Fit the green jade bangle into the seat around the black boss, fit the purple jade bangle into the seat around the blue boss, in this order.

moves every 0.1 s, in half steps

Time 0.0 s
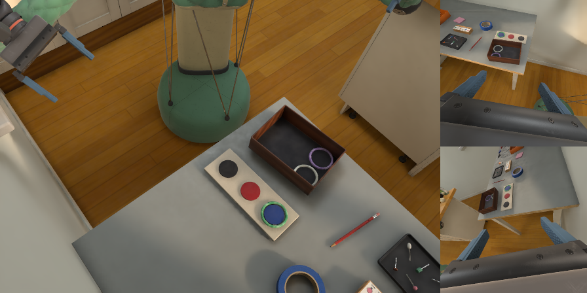C561 R437654370574559467443527422110e351714460 L611648439455566440429514569110e693708528

R499498502500500500476 L499498502
R507500499
R519504494499502502500
R540512484500504504500
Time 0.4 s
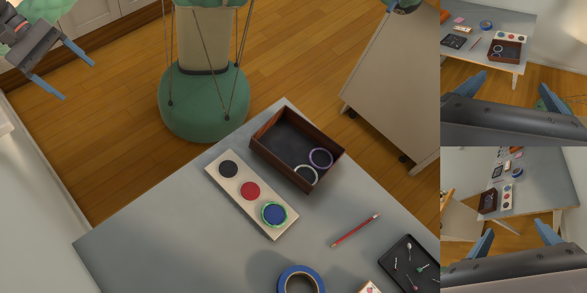C561 R440655369573560466442527423086e352714459 L611648439455566440429514569110e693708528

R562518476502506505500
R577524468501508507500 L501498503
R586528463500508509500e556508443
R589530462502510510500e562508440
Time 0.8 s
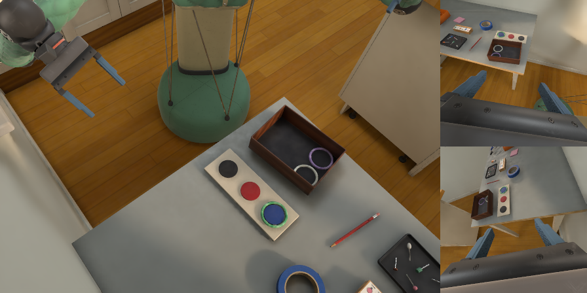C561 R458661361567565464437524426086e360714450 L611648439455566440429514569110e693708528

R594532461502510510500e567504440
R592528462502510510500e566502442 L498496504
R592530462500510509500e569502443
R590530461500510509500e569502448
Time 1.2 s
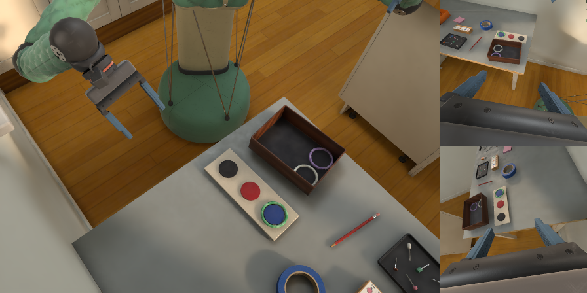C561 R478668352559570460430520432086e374714437 L611648439455566440429513569110e693708528

R590528461502510510500e574498448
R592530462502510510500e578498448
R589530462500510509500e578498453
R590530461500510509500e582496454
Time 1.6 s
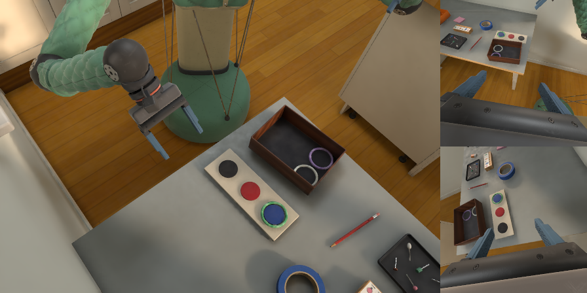C561 R499675343551575457424515437086e390713426 L611648439455566440429513569110e693708528

R587528462502510510500e584494455
R589530462502510510500
R590530461500510509500
R590528461500510509500
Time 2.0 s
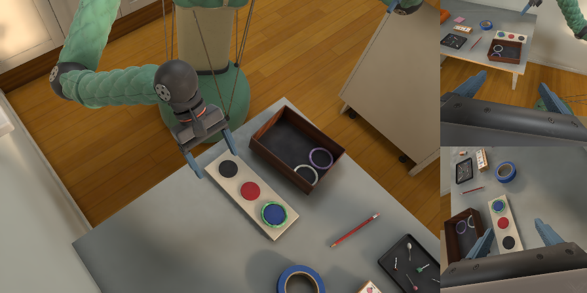C561 R519683334542579454418510443086e408711417 L611648439455566440429513569110e693708528

R590530461502512510500
R592532462502512510500
R589534462500510509500e596488475
R584538464500510509500e595492481
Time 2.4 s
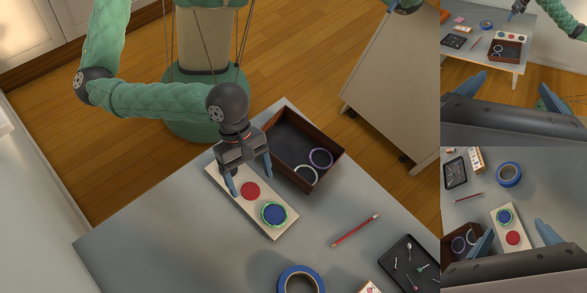C561 R540691325532582453413504450086e427707410 L611648439455566440429513569110e693708528

R581546465503510508500
R571558467501508507500
R558566474499506506500
R538562483
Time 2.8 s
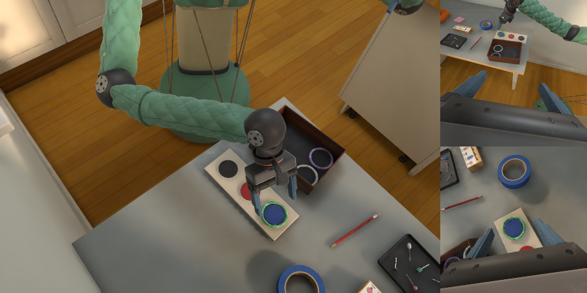C561 R555704318524584452411500455086e443706408 L611648439455566440429513569110e693707528

R520550492500502500500
R504530497
R499514502
hold
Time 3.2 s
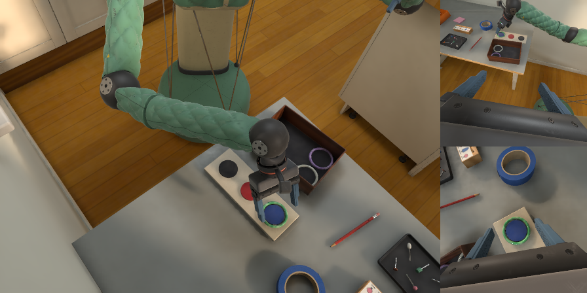C561 R557711317524584452410500455086e445709409 L611648439455566440429514569110e693707528

hold
R497498501
hold
hold
R495494504
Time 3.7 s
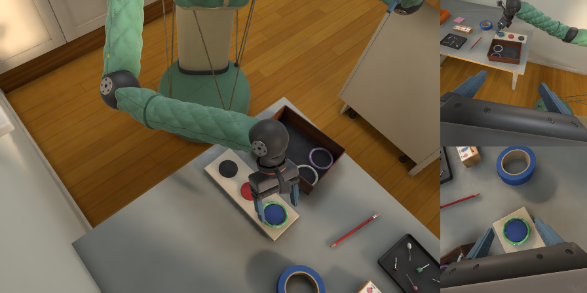C561 R557711317524584452410500455086e445709409 L611648439455566440429513569110e693707528

hold
R496496503
hold
hold
R498506499
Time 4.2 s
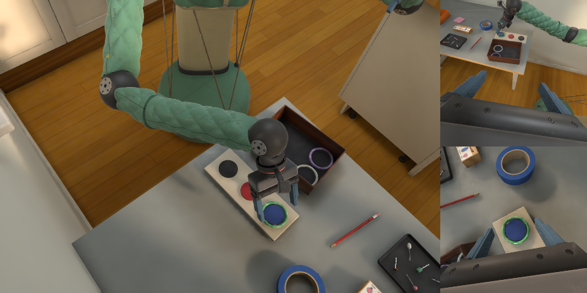C561 R556711317524584452410500455086e445709409 L611648439455566440429513569110e693707528

R498518499
R498528499
R500530500e513520509
R499526502
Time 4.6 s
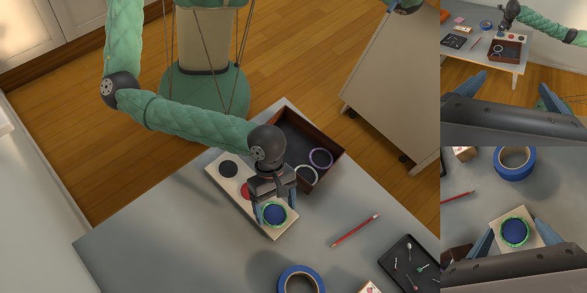C561 R556717317524584452410500455086e445712410 L611648439455566440429513569110e693707528

R499518502
R497506501
R496500503
hold
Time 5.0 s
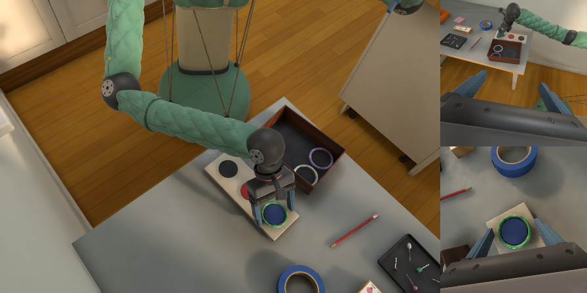C561 R556719317524584452410500455086e444714411 L611648439455566440429513569110e693707528

hold
R499496502
hold
R499496502
R501494503
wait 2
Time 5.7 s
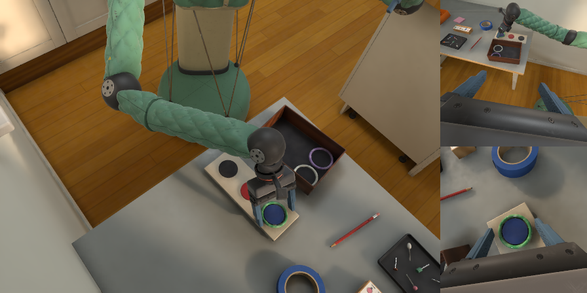C561 R557719317524584452410500455086e445713411 L611648439455566440429513569110e693707528

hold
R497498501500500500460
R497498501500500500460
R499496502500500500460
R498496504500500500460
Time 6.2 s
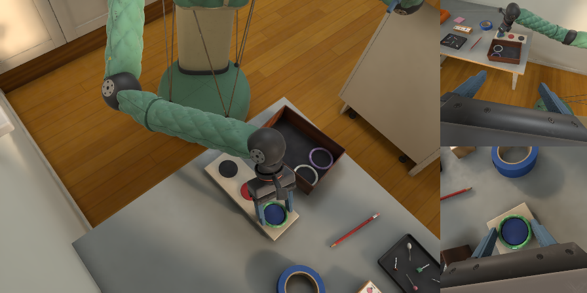C561 R557719317524584452410500455071e445713411 L611648439455566440429513569110e693707528

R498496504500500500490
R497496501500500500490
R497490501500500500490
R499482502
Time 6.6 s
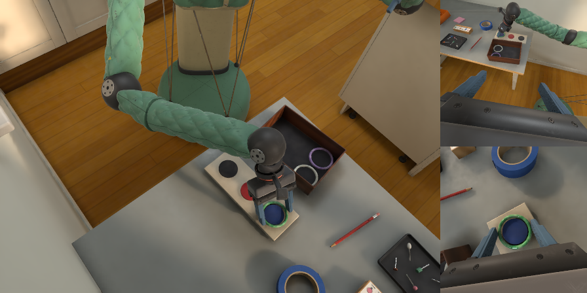C561 R557718317524585452410500455071e445713411 L611648439455566440429513569110e693707528

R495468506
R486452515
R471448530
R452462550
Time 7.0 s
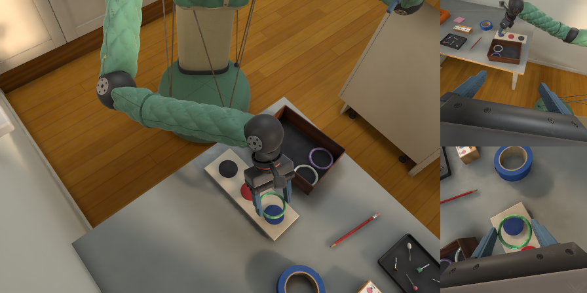C561 R552710321524584452410500456072e442711410 L611648439455566440429513569110e693707528

R440478564500502500500
R433488569500504500500e443532523
R431496573
R433500574502502501500
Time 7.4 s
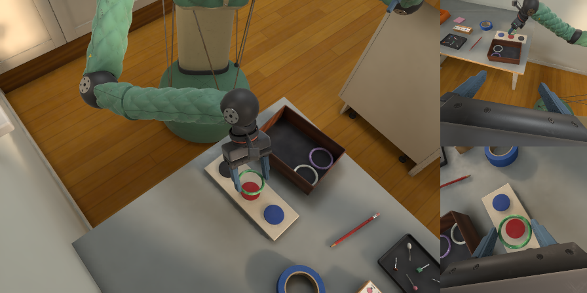C561 R539708336523584451410500457070e427716415 L611648439455566440429514569110e693708528

R434506572
R438514565500502500500
R452522550
R470526532
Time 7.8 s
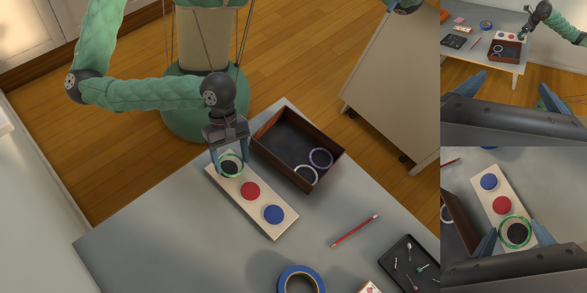C561 R527711349522584451409500458070e414722421 L611648439455566440429514569110e693708528

R486520513
R495512506
hold
hold
R497496501
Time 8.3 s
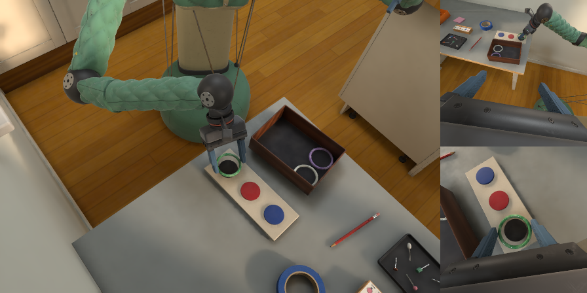C561 R526714350522584451409500458070e411724423 L611648439455566440429513569110e693708528

hold
hold
R499506502
R499514502
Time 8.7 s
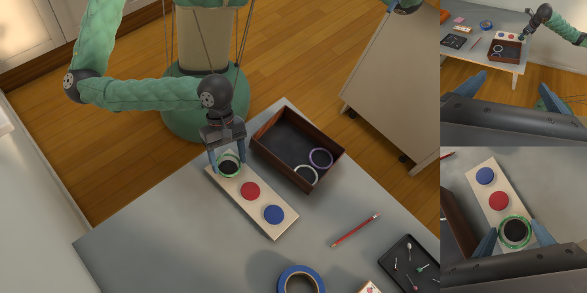C561 R526714349522584451409500458070e411724423 L611648439455566440429513569110e693708528

R497514501
R497510501
R499510502
R499508502
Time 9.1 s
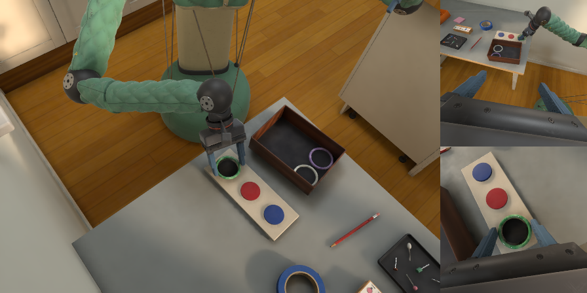C561 R526718349522584451409500458070e411725424 L611648439455566440429513569110e693708528

R499504502
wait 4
R497498501
hold
hold
R496498503501502498515
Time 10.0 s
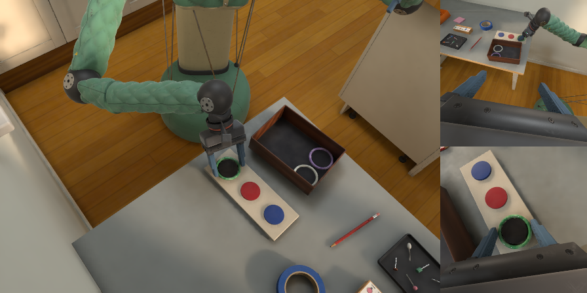C561 R526719349522584451409499458070e411726425 L611648439455566440429513569110e693708528

hold
R499498502500500500500
R499498502
R499490502
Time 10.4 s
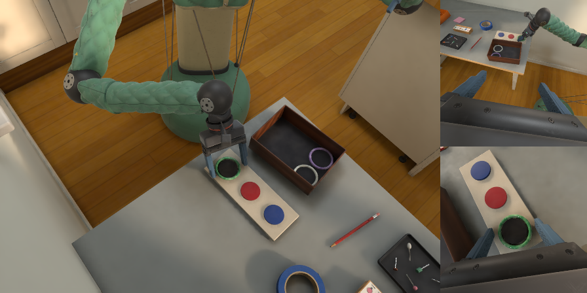C561 R526719349522584451409500459085e411726425 L611648439455566440429513569110e693708528

R497478501
R499458502500502500500
R503438504502504501500
R518424505503508499500e534452461
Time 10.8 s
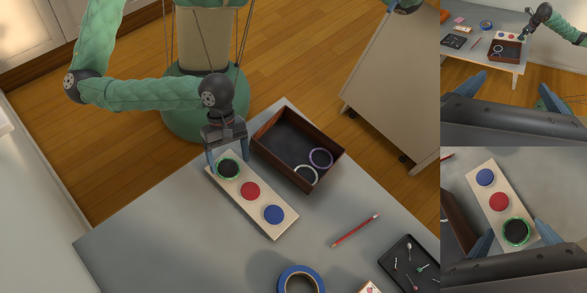C561 R527711349521585451408500460085e413722422 L611648439455566440429513569110e693708528

R538422508504514500500e531416444
R558436514504518502500e531388435
R575456516504518502500e552398442
R587476520506518501500e569416452
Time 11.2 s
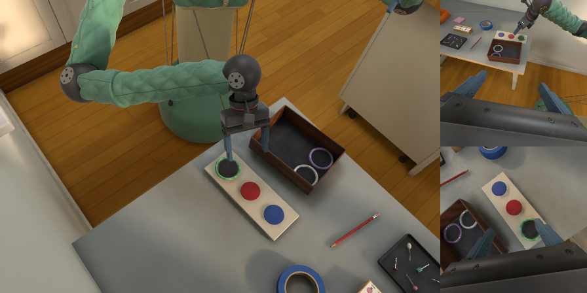C561 R537699351515586451405500470085e420702409 L611648439455566440429513569110e693708528

R591488520507520499500e577422459
R593492521504520500500e587434466
R593496521504518500500e594446474
R593498521506518501500e598450480
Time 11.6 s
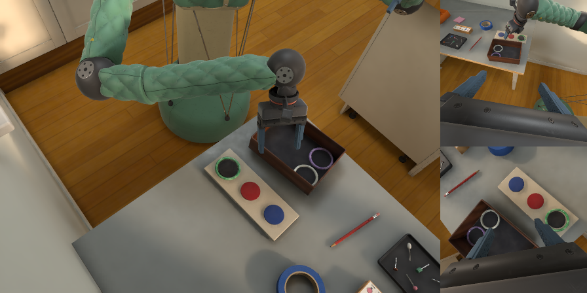C561 R560698355507588453401500486085e437687402 L611648439455566440429513569110e693707528

R593498521506518501500e603462488
R590502522504516500500e597458491
R582512520503514499500e589466496
R564516515503508499500
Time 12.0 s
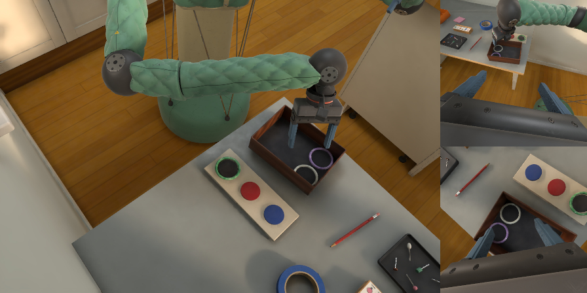C561 R580699359500590456400500499085e457677399 L612648439455566440429513569110e693707528

R537524510501504498500
R516518504
R504508502
R499500502 L496496503
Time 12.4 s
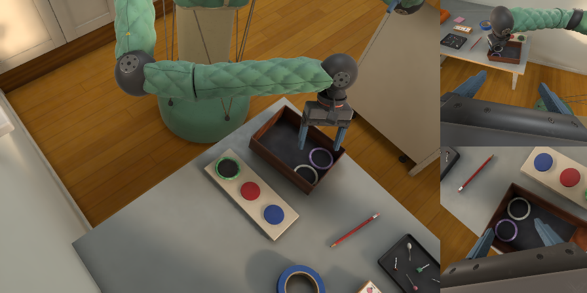C561 R585704360500590457400500501085e462679400 L611648439455566440429513569110e694707528

R498498504
hold
hold
hold
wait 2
